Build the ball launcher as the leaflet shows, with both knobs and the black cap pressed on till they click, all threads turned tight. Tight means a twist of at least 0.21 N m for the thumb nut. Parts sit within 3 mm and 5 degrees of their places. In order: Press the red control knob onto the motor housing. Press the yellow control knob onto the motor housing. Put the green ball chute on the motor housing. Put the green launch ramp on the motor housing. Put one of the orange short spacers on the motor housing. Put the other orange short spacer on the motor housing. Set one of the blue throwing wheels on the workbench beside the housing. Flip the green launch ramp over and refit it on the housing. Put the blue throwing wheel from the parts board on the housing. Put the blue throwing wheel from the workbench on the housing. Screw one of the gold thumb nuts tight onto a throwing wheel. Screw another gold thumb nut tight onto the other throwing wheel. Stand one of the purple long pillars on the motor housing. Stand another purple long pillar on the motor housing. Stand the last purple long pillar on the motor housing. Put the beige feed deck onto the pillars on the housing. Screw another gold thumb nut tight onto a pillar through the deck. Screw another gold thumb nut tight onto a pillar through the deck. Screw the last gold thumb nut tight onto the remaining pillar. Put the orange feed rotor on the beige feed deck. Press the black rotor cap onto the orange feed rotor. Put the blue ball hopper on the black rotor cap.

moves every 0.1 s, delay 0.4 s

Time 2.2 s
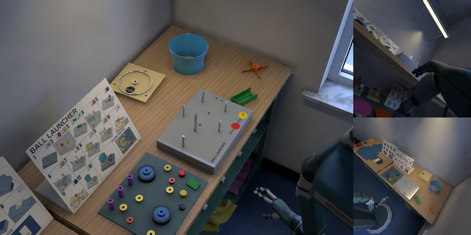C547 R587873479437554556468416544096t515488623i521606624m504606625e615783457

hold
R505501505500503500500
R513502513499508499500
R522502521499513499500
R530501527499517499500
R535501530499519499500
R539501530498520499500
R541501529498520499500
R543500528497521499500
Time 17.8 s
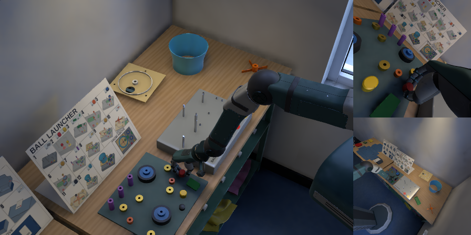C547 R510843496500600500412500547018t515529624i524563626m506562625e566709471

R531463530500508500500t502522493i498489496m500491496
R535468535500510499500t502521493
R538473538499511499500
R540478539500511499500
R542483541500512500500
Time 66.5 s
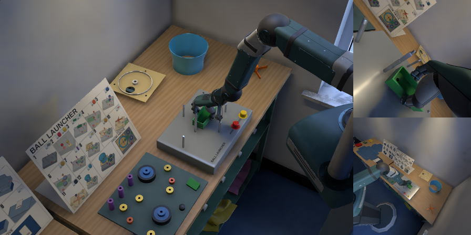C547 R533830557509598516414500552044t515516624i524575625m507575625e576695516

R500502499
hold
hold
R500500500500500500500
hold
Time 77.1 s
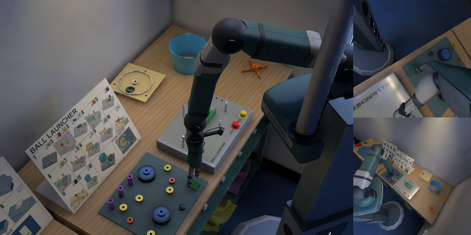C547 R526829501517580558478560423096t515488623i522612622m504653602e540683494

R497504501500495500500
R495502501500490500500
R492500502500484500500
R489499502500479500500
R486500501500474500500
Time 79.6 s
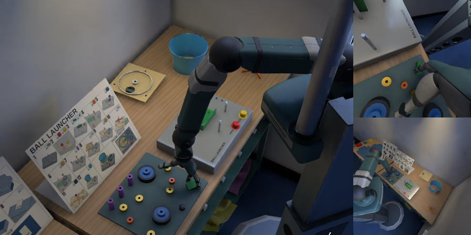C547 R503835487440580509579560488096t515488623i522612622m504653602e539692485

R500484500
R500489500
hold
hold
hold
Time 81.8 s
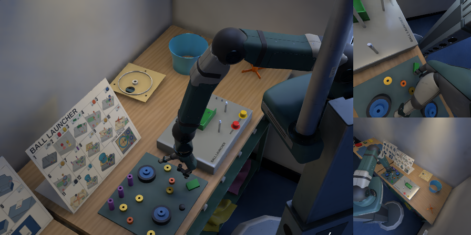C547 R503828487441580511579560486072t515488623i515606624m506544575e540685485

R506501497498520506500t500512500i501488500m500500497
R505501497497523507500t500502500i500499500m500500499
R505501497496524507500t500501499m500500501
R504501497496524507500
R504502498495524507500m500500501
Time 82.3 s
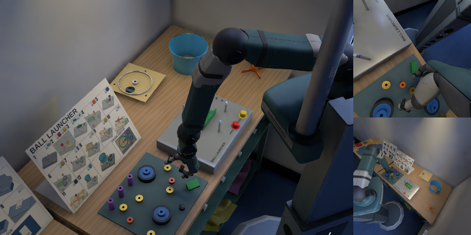C547 R505828487439577521571564471048t515503625i515589626m506544574e541684484

R504502498494523507500i500501500
R504501497494523506500
R504501497493523506500
R503501497493523506500
R504502498492523506500
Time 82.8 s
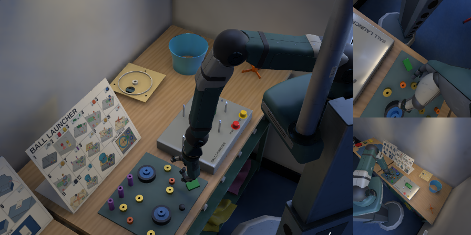C547 R508828486443571541543568441044t515506624i515587626m506544575e541684482

R503501498492523506500
R503501498491523506500
R504501498491522506500
R504502499490522506500
R503501499490522506500
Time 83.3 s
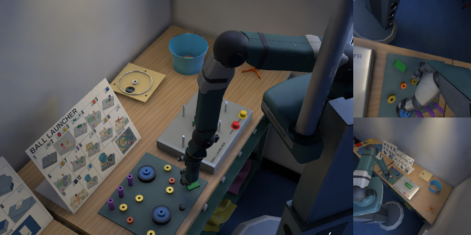C547 R510829486456572553507562422044t515506624i515587626m506544575e541684481

R503501499489522505500
R503501499489522505500
R504501499488521506500
R504501500488521506500
R504502500488521505500
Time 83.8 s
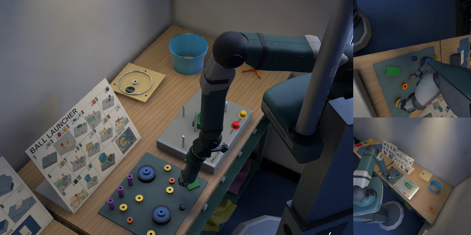C547 R512830485470578555469547417044t515506624i515587626m506544575e541686482

R504502500487521505500
R505502500487520505500
R506502501486520506500
R506503501486520506500
R507504500487518505500
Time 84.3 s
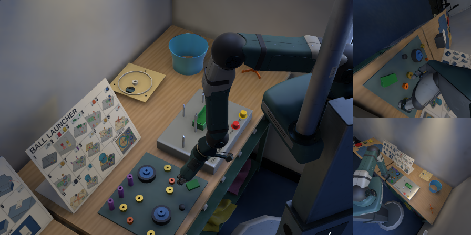C547 R514831485482587546435525428044t515506624i515587626m506544575e540688483

R508506500489514504500
R510511499493508503500
R511516499497503501500
R507514499
R503510499
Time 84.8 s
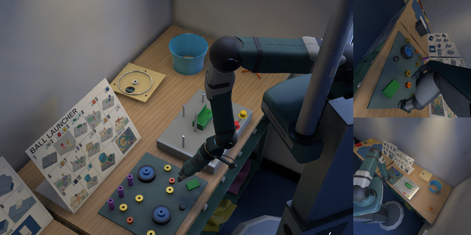C547 R517832484487595530413504451044t515506624i515587626m506544575e539692485

R501506500
hold
hold
hold
R500507499t500505500i500496500
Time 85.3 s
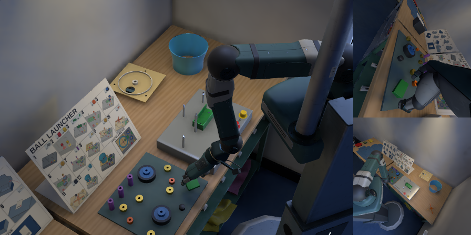C547 R521839483487596526411500455044t515506624i515587626m506544575e538699485

R499514499500499501500
R499516499t500505500i500496500
R499514500t500505500i500496500
R500510500500500500500i500495500
R501507500t500503500i500495500
Rt500503500i500495500
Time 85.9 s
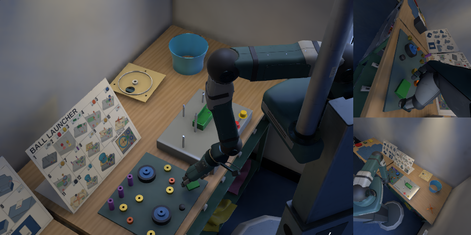C547 R521842483486595526411500454040t515509624i515585626m506544575e538703485

Rt500504500i500495500
Rt501504500
Rt501504500i500495500
Rt501504500i501494500
R500501501t501504500
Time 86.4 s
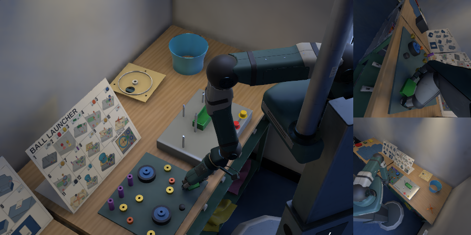C547 R520846483486595526411499454032t514514624i515579626m506544575e538708485

R500496501t501499500i501494500
R501489501t501501500i501497500
R500478502t500506499i500495499m500500499
R500468504500501500500t501512498i501492498m500500497
R499457510500503500500t501512498i501490498
R499451517500505500500t501512499i501489498m500500497
R499451526500507500500m500500497
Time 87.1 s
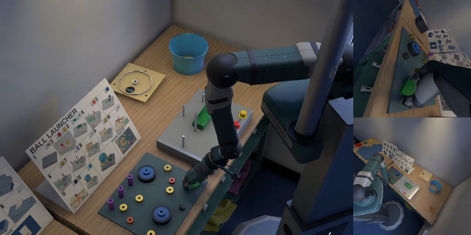C547 R520844483486595527411500454028t515516624i515574626m506544574e538706485

R499455534500509499500m500500497
R500461543500511499500m500500497
R501467549500513500500
R505474553500514500500m500500497
R509479555500515500500
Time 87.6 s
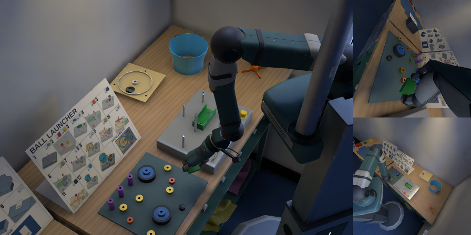C547 R520823490487595527408499460026t515518624i515574625m506544570e540684490

R513484557501516500500m500500497
R515489557501516500500
R518493558501516500500m500501498
R520496558501516500500
R522499557501516500500
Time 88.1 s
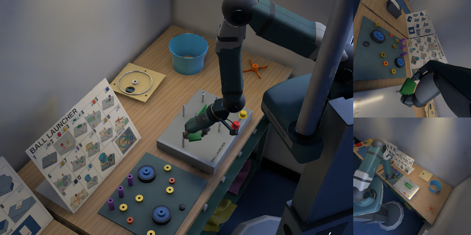C547 R522807513494596529402500482026t515518625i515574625m506544566e548668508

R523502557501516500500
R524506556501516500500
R525509555500515500500
R526514553500515499500
R525518553501514500500
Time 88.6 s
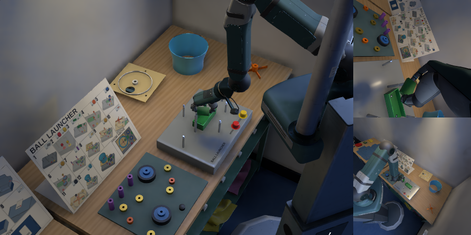C547 R531804541503595530401500510026t515518625i515574625m506545563e557664527

R522524551501513500500
R519529548501511500500
R514532539500509500500
R510533529500506500500
R506530518501504500500
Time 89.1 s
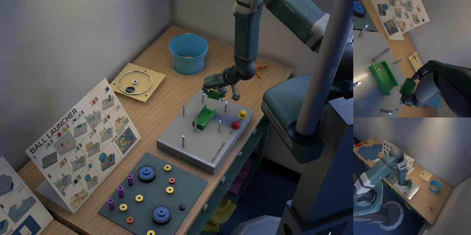C547 R543809567511595528407500536026t515518625i515574625m506545563e566670545

R504525509
R502517503
R500511501500500500500
R500505500
R500502500
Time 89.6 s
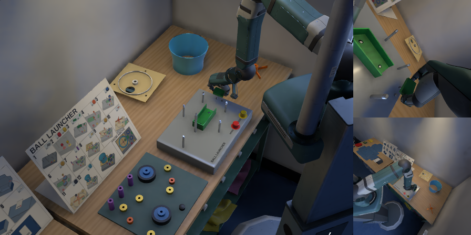C547 R549825585515595526413500549026t515518625i515574625m506545563e571685557

hold
R500500500
hold
hold
R500501500
R501502502
